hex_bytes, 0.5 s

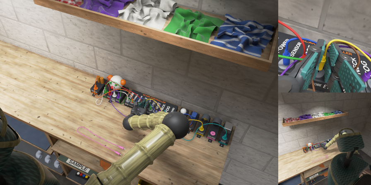R 39 1317 1074, 42 27 87, 90 0 -44, 12. Camera 2249, 0 75 66, 100 0 0

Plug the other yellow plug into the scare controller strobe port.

7777FD822800800800FF4
